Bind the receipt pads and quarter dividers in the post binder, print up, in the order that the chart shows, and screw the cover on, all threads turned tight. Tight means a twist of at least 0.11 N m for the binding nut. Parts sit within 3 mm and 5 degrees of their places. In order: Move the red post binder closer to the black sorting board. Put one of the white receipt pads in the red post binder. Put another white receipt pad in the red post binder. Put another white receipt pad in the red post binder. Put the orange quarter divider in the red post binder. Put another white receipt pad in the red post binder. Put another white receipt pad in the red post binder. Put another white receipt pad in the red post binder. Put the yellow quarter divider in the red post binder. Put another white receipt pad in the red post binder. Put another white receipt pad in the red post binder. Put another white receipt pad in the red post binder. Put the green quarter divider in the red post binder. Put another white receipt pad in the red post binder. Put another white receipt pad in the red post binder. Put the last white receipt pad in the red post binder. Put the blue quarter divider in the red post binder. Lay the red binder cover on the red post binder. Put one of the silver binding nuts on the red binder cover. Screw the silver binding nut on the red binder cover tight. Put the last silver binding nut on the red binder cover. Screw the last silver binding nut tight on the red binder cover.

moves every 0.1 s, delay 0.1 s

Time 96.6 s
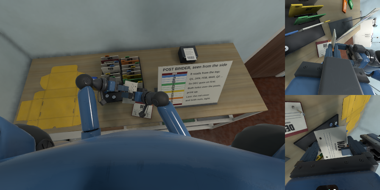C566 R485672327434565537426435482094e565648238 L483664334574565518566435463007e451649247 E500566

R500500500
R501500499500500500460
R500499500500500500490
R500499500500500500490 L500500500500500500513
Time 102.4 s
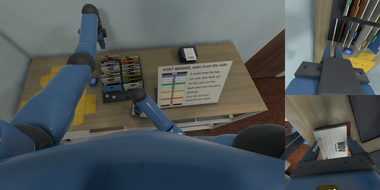C566 R500706316500600500516500599089e552649256 L440661411499600505515505401016e445601328 E500566

hold
hold
R500498500
R500495500
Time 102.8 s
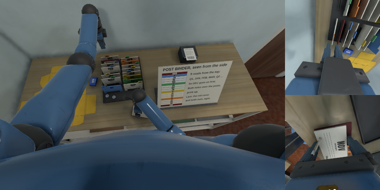C566 R500707316500600500516500599094e552649256 L440661411499600505515505401016e445601328 E500566

R500490500501499500500
R501484501501493501500
R502479501501487503500
R502475503502483505500
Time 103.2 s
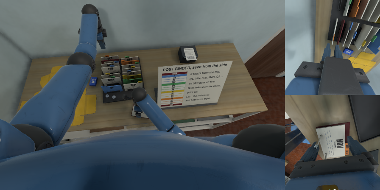C566 R500703316500600501511499599094e552649255 L440662411499600505515505401016e445601328 E500566

R501472504503480506500
R499470506505479507500
R499469508507478508500
R498468509509475509500
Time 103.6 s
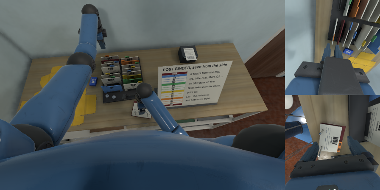C566 R500691318490599504483494598094e554649254 L440661411499600505515505401016e445601328 E500566

R497467509511474509500
R497466510513473509500
R496465511516471508500
R495465511518470508500
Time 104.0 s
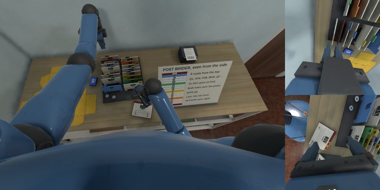C566 R499676322473595513448474582094e556649252 L440661411499600505515505401016e445601328 E500566

R494464511520469508500
R494464511522469507500
R494465511524470506500
R494466510524472505500
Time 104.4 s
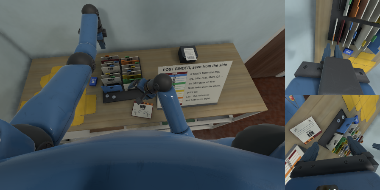C566 R496658328451584524423445531094e557649252 L440661411499600505515505401016e445601328 E500566

R495468508524474504500
R495472506522478503500
R496478504518483502500
R497487502511490501500
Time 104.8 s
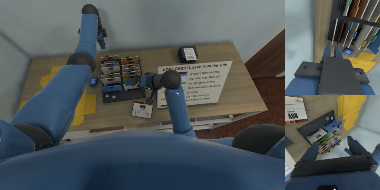C566 R494645331436571530423439482094e557649252 L440661411499600505515505401016e445601328 E500566

R499496501
hold
hold
hold
R500505500e500505500 L500504500e500505500
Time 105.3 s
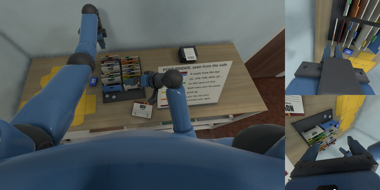C566 R494643331434568531425440474094e557649253 L440661411499600505515505401016e445601328 E500566

R500513500e500513500 L500512499e500513500
R500520500e500519499 L500520499e500519500
R500524500e501521497 L500525500e500520500
R500524500e501521498 L500524501e500519501
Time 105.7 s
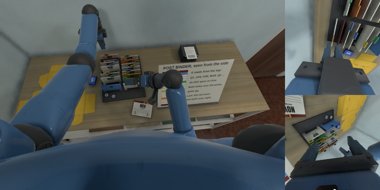C566 R494644331434568531425440474094e557649253 L440662410499600505515505401016e445601328 E500566

R500522499e501521499 L500522500e500520501
R500520499e500520500 L500519500e500520500
R500515499e499520503 L500515500e500520500
R500507500e498515505 L500507500e500515500
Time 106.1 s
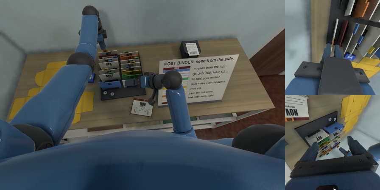C566 R494645331434569531425440474094e557649252 L440663410499600505515505401016e445601328 E500566

hold
hold
hold
hold
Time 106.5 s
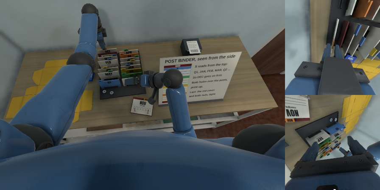C566 R494642331434568531425440474094e557649253 L440661411499600505515505401016e445601328 E500566

hold
hold
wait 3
L500502499
L501506499
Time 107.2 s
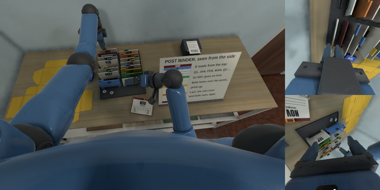C566 R494643331434569531425440474094e557649253 L440661411499600505515505401016e445601328 E500566

L501512500
L500517500
L500519500
L500519500
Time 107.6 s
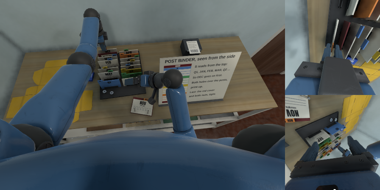C566 R494643331434569531425440474094e557649253 L440668410499600505515505401016e445601328 E500566

L500513498
L500507497501499500484
L500504498
L500501499500500500500
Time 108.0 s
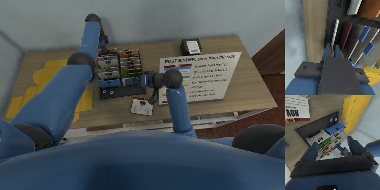C566 R494643331434569531425440474094e557649253 L440673410499600505515505401016e445601328 E500566

hold
hold
hold
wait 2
R500498500 L500498500
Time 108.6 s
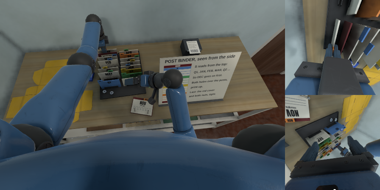C566 R494643331434569531425440474094e557649253 L440673410499600505515505401007e445601328 E500566

R500492500e500492500 L500491500e500491500
R500483499e500483499 L500483500e500482500
R500477499e500479500 L500477500e500479500
R501475499e499479502 L500475499e500482499
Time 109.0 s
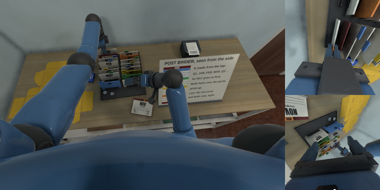C566 R494642331434568531425439474094e557650253 L440673410499600505515505401007e445602328 E500566

R500475500e499479503 L500475499e500482499
R500479500e500479500 L500478500e500480500
R500481500e500480499 L500480500e500479500
R500482500e501480498 L500481500e500479500
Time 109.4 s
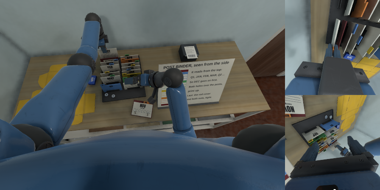C566 R494641331434568531425440474094e556650254 L440671410499600505515505401007e446603328 E500566

R500487499e502481495 L500486500e500478501
Re502489496 Le500487501
hold
hold
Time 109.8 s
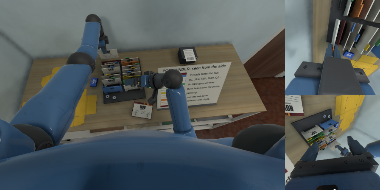C566 R494643331434569531425440474094e557649253 L440673410499600505515505401007e445601328 E500566

R500498501
hold
R500499500500500501500 L502498500501499498500
R500501498 L508492500505493492500
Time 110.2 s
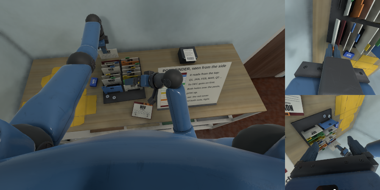C566 R494643331434568531425439474094e557649253 L440673410500600505515505401007e445601328 E500566

R501503497499500502500 L514486500509487487500
R500504497499500502500 L517483499512485484500
R500505496499500503500 L518480495513484482500
R501506496499501503500 L520477491514483480500
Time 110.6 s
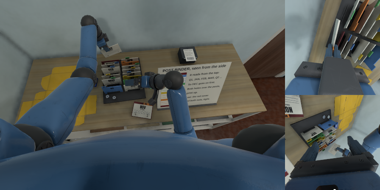C566 R494644331432567530426437474094e557649251 L445668410514597518532513406007e444614320 E500566

R501507496498501504500 L521476483513480480500
R501508495498501504500 L521478474511477480500
R502509494498501504500 L522482462506474480500
R501510494498501505500 L522488449498471480500
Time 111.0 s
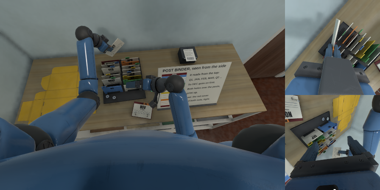C566 R494648329429564529430432477094e559649246 L455657400532583546567514428007e445632301 E500566

R501511494498501505500 L522496440490470479500
R502512494498501505500 L522503436485471479500
R501511495497501505500 L521508434482473479500
R500512495497500504500 L520511433481475480500
